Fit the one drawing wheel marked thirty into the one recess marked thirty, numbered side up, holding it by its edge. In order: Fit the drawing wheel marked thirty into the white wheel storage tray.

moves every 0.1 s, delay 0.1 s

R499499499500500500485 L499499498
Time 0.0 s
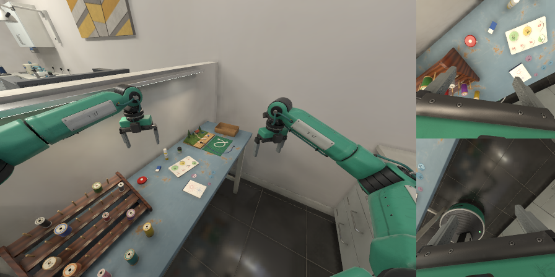C533 R567601375500600500597500524110e630580315 L427589375500600500597500525110e379547296

R494500500501500500500
R486501503502500500484e495494507 L499499499
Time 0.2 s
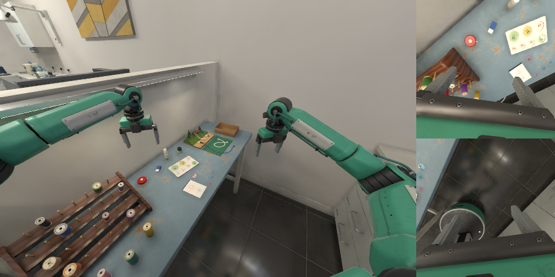C533 R567601375500600500597500524096e629580315 L427589375500600500597500525110e379547296

R474504507503500501500e491488512
R463507510503500501485e483485519
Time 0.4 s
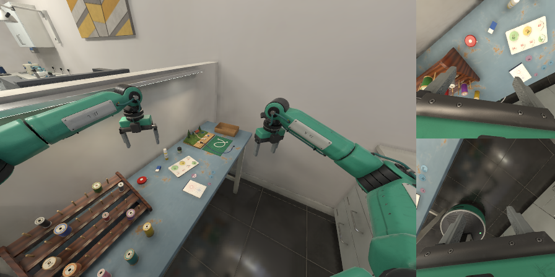C533 R564602376500600501597500524080e629579316 L427589375500600500597500525110e379547296

R455512512503500501500e476492523
R451515514504500501486e470500525
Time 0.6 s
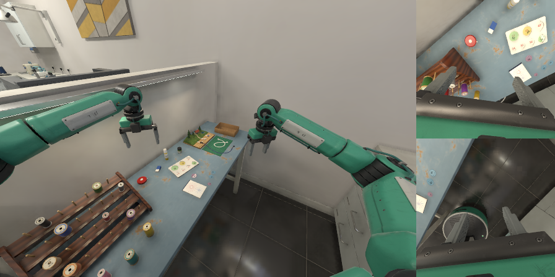C533 R555604379499600503597500524065e626576319 L427589375500600500597500525110e379547296

R451518514504500501500e465509525
R452519513503500501486
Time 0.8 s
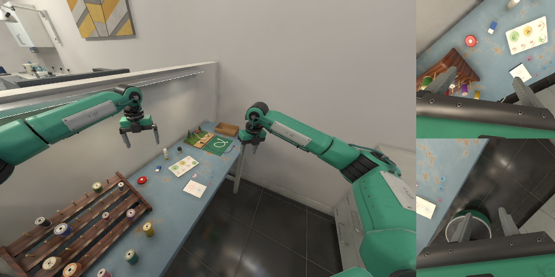C533 R548607381499600505597500524051e620575324 L427589375500600500597500525110e380547296

R453522512503500501500
R453525513504500501500
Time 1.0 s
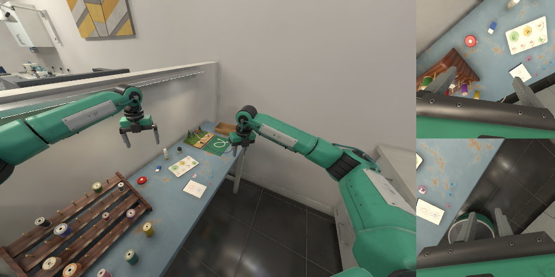C533 R536613384498600507597500524037e613579327 L427590374500600500597500524110e380548295

R456528513504499501500
R459531512504499501500
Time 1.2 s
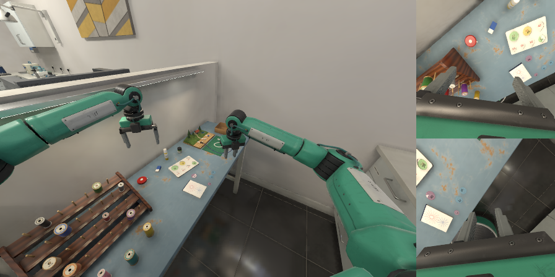C533 R526619387498599510597500524037e606581331 L427590374500600500597500524110e380548295

R463535510504500501500
R469538508504500501500
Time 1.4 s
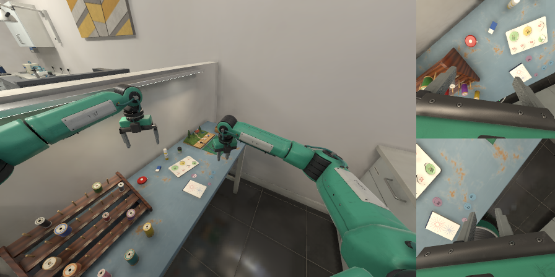C533 R520624389497599512597500524037e599584334 L427590374500600500597500524110e380548295

R477537506
R485533504
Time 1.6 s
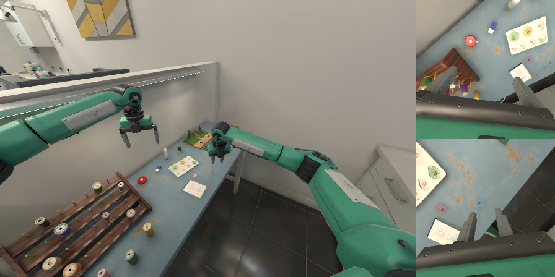C533 R511634391497599514597499524037e593588335 L427590374500600500597500524110e380548295

R493526502
R497518500
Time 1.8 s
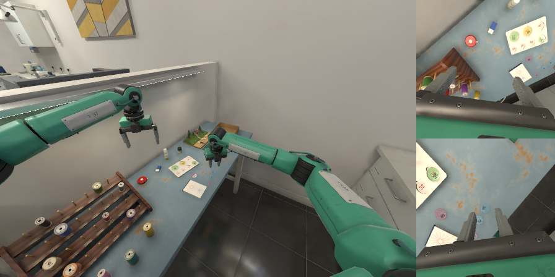C533 R509641392497599515597499524037e590591335 L427590374500600500597500524110e380548295

R500510499
R500503499
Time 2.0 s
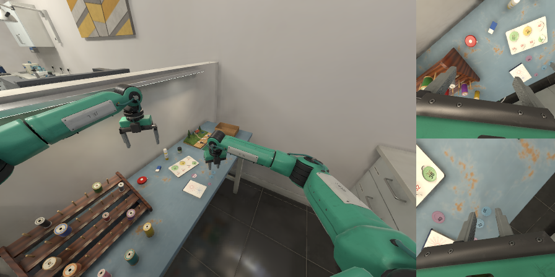C533 R508645392497599515597500524037e589593335 L427590374500600500597500524110e380548295

hold
hold
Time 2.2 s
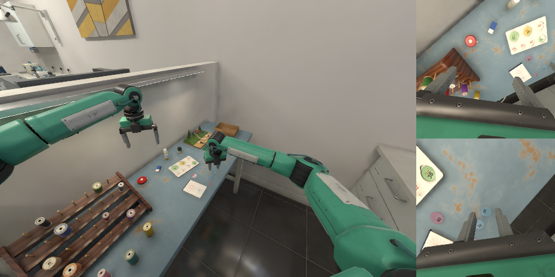C533 R508645392497599515597500524037e589593335 L427590374500600500597500524110e380548295

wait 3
R501498498
hold
hold
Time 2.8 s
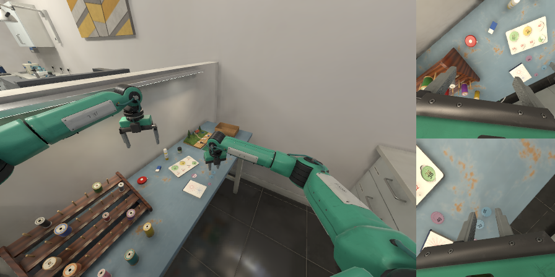C533 R508645392497599515597500524037e589593335 L427590374500600500597500524110e380548295

hold
R500505499
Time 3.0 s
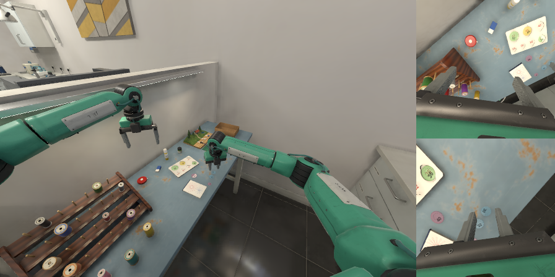C533 R508645392497599515597500524037e590593335 L427590374500600500597500524110e380548295

R499512499
R499515499
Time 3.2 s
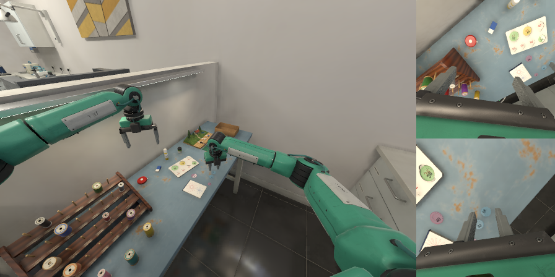C533 R509646392497599515597500524037e590593335 L427590374500600500597500524110e380548295

R500513499
R501509499
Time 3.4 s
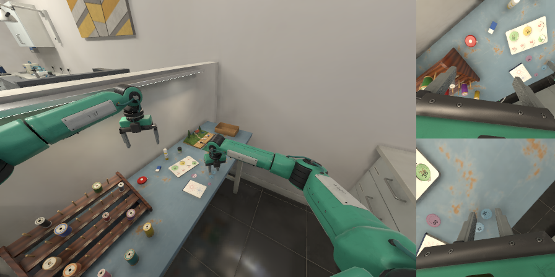C533 R508650392497599515597500524037e589595334 L427590374500600500597500524110e380548295

R500506499
hold
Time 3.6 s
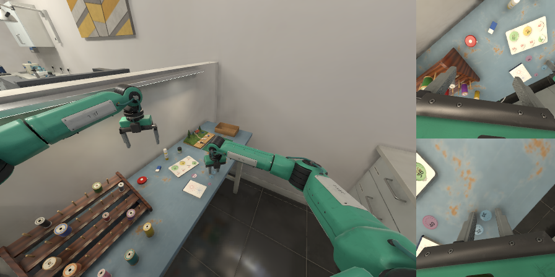C533 R508652392497599515597500524037e589596334 L427590374500600500597500524110e380548295

hold
R500499499500500500497
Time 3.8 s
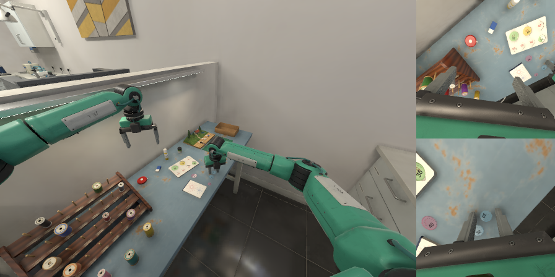C533 R508652392497599515597500524037e589596334 L427590374500600500597500524110e380548295

hold
R500499499500500500497
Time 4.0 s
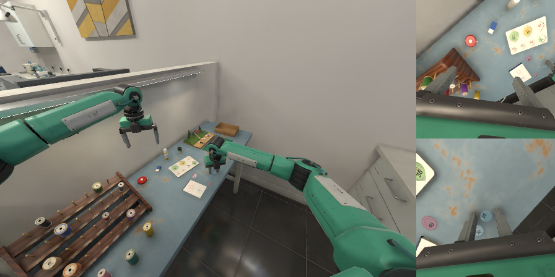C533 R508652392497599515597500524034e589596334 L427590374500600500597500524110e380548295

R500499499501500500497
R500499499501500500497
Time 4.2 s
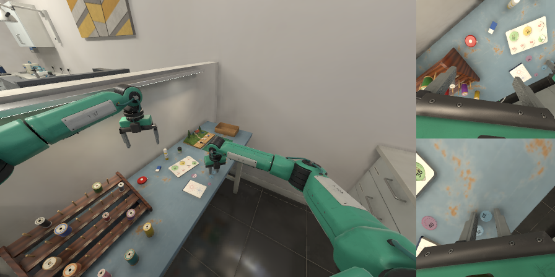C533 R508652392497599515597500524030e589596334 L427590374500600500597500524110e380548295

R500499499500500500497
R500499499500500500497
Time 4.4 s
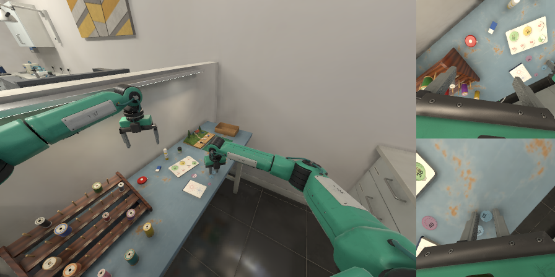C533 R508652392496599516597500524027e589596334 L427590374500600500597500524110e380548295

R500499499500500500497
R501499499500500500497
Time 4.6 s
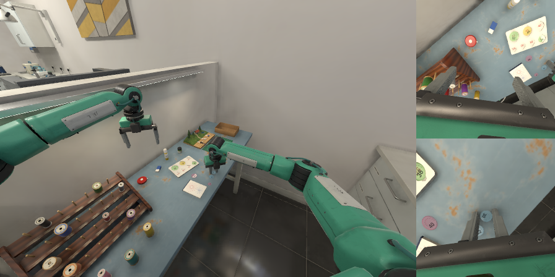C533 R508652392496599515597500524024e589596334 L427590374500600500597500524110e380548295

R501499499500500500497
R500499499500500500497
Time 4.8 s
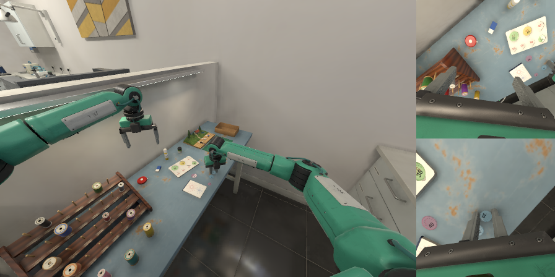C533 R508652392496599515597500524024e589596334 L427590374500600500597500524110e380548295

hold
R500499499500500500497
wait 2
R498492499500500500497
R494484500
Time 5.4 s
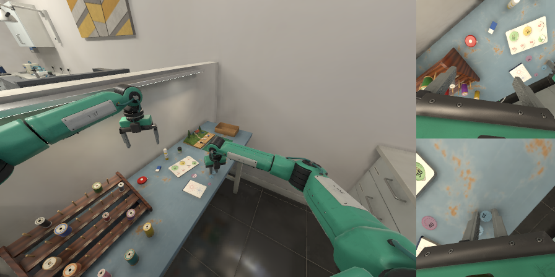C533 R508652392496599515597500524023e589596334 L427590374500600500597500524110e380548295

R482478500498500500500
R471476500496500499500
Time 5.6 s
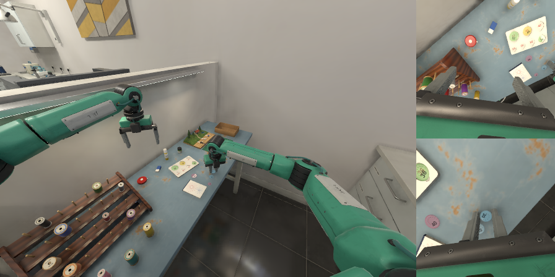C533 R507649392496599515597500524023e588595335 L427590374500600500597500524110e380548295

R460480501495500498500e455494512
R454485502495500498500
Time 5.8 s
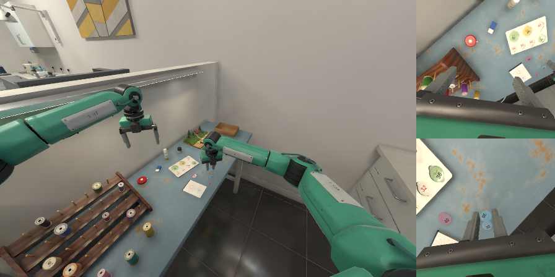C533 R503645393496599513597500525023e582592339 L427589375500600500597500525110e380547296

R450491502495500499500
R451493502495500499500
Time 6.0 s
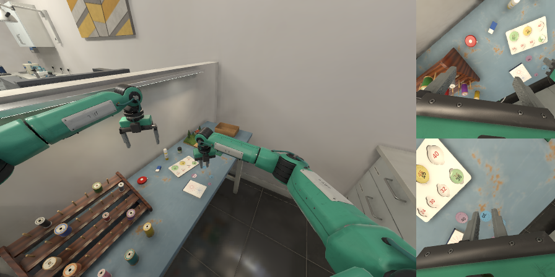C533 R492642393498600508597500524023e572592339 L427590374500600500597500524110e380548295

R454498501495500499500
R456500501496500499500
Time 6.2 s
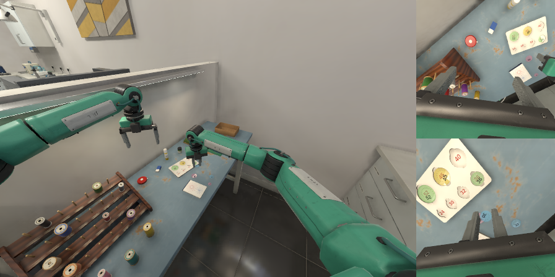C533 R482641394499600504597500524023e561590341 L427590374500600500597500524110e380548295

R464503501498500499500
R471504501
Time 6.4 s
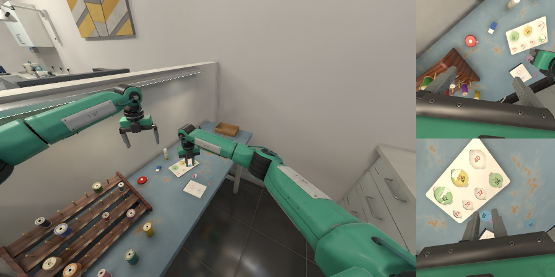C533 R475641394500600501597500524023e549588341 L427590374500600500597500524110e380548295

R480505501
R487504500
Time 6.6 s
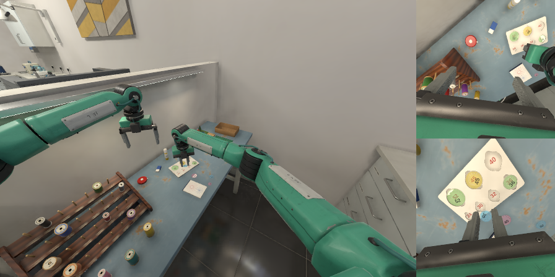C533 R467642394501600499597499524023e541587340 L427590374500600500597500524110e380548295

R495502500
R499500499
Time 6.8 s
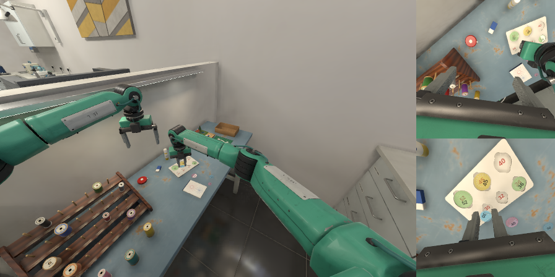C533 R463643395501600500597500524023e537587339 L427590374500600500597500524110e380548295

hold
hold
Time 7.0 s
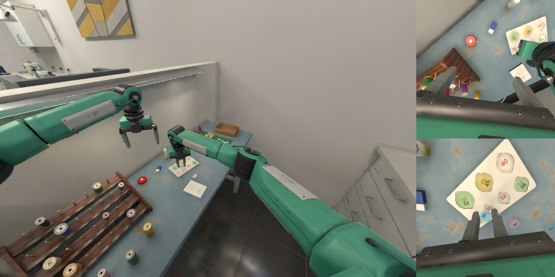C533 R462643395500600500597500524023e537587339 L427590374500600500597500524110e380548295

hold
hold
R504504499
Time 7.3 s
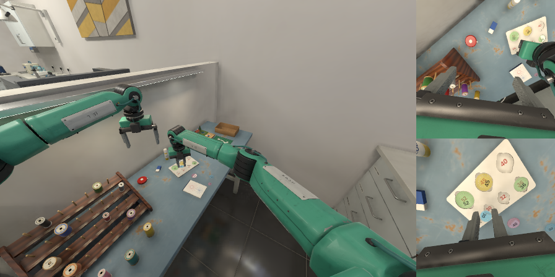C533 R462643395500600500597500524023e537587339 L427590374500600500597500524110e380548295

R506509498
R506512498
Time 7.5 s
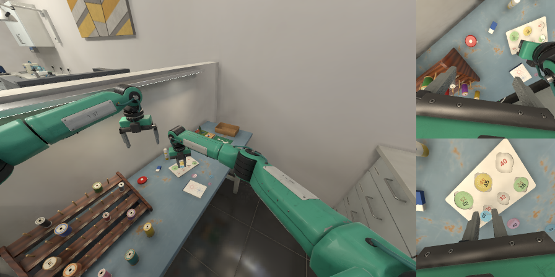C533 R463645395500600500597500524023e537587339 L427590374500600500597500524110e380548295

R504511498
R503509499
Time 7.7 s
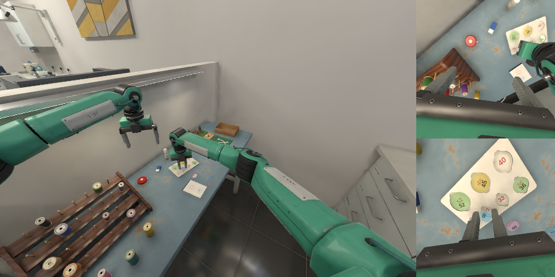C533 R464647395500600500597500524023e538588339 L427590374500600500597500524110e380548295

R501506499
R500503499
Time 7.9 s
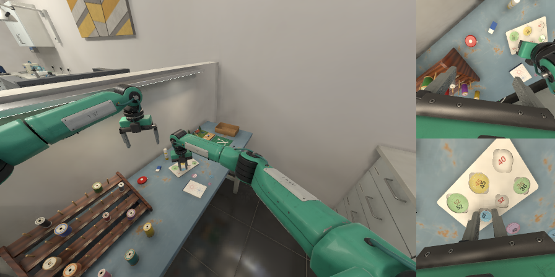C533 R464649395500600500597500524023e539589338 L427590374500600500597500524110e380548295

R500501499
R501500500
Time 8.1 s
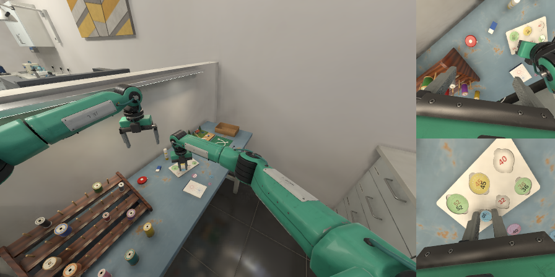C533 R464650395500600500597500524023e538590338 L427590374500600500597500524110e380548295

R501500500
R501500500
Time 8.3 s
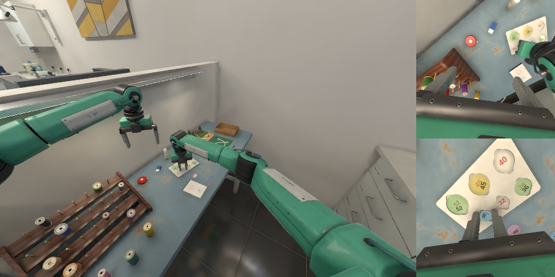C533 R464650395500600500597500524023e538590338 L427590374500600500597500524110e380548295

hold
hold
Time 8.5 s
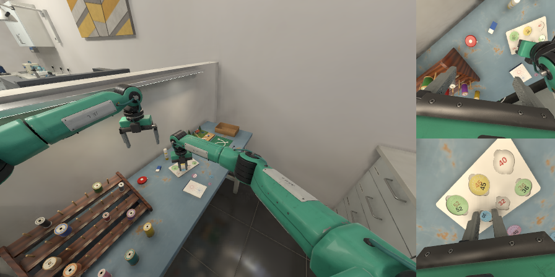C533 R464651395500600500597500524023e538590338 L427590374500600500597500524110e380548295

hold
R501499499500500500513
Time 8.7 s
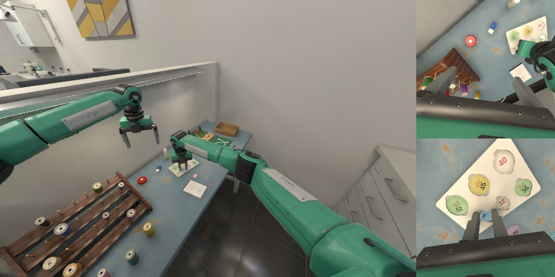C533 R464651395500600500597500524023e538590338 L427590374500600500597500524110e380548295

hold
hold
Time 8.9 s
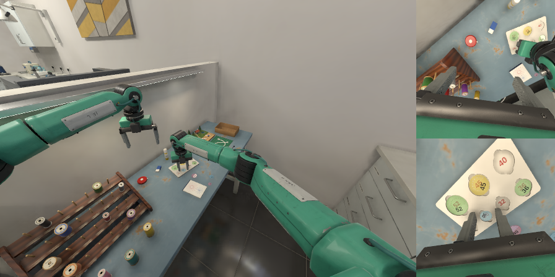C533 R464651395500600500597500524036e538590338 L427590374500600500597500524110e380548295

hold
R501495499
R501488498
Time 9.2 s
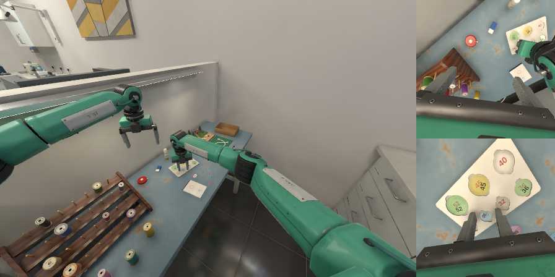C533 R464651395500600500597500524036e538590338 L427590374500600500597500524110e380548295

R501477498
R501466497e501489503
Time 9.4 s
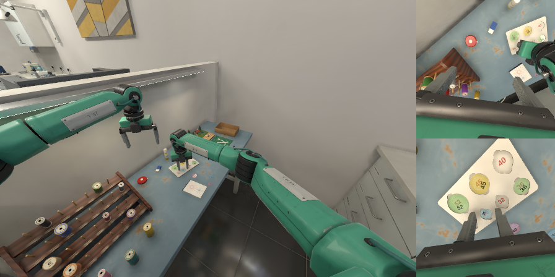C533 R464648395500600500597500524036e538589338 L427590374500600500597500524110e380548295

R502458495e503487504
R503457492
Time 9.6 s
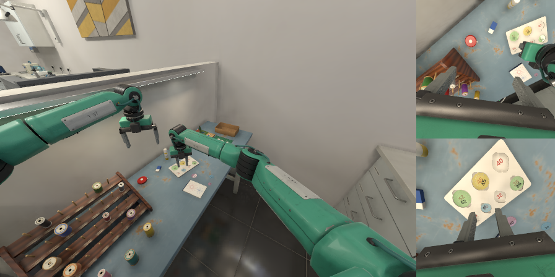C533 R464642395500600500597500524036e539587339 L427590374500600500597500524110e380548295

R503463492
R502473492
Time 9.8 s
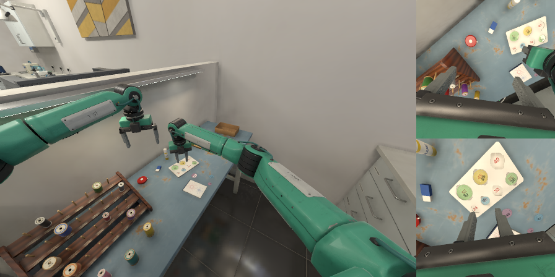C533 R465631393500600500597500524036e541583341 L427590374500600500597500524110e380548295

R502484495
R502493497
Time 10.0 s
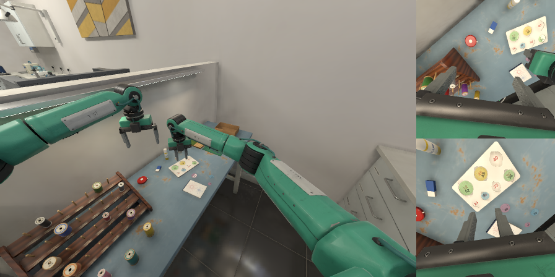C533 R465626392500600500597500524036e542581341 L427590374500600500597500524110e380548295

hold
hold
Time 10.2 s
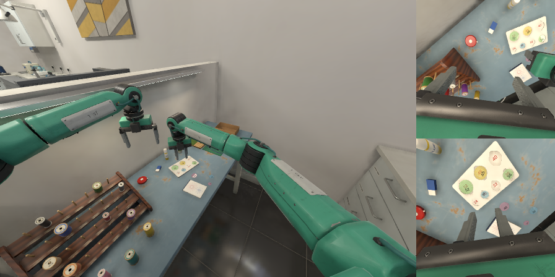C533 R465625392500600500597500524036e543580342 L427590374500600500597500524110e380548295

hold
hold
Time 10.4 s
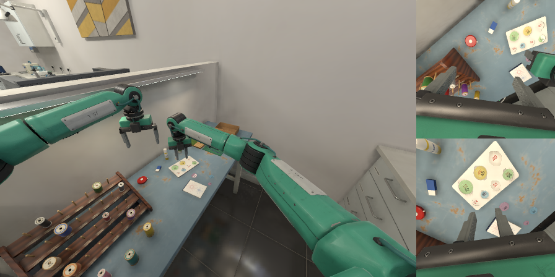C533 R465625392500600500597500524036e543580342 L427590374500600500597500524110e380548295

hold
hold
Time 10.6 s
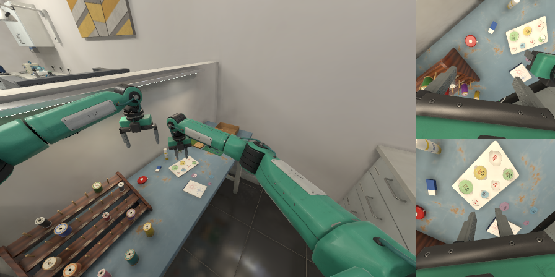C533 R465625392500600500597500524036e543580342 L427590374500600500597500524110e380548295

hold
hold
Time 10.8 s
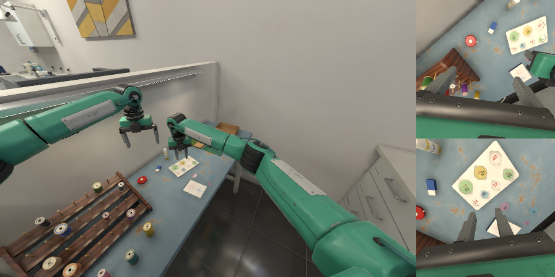C533 R465626392500600500597500524036e543580342 L427590374500600500597500524110e380548295

done
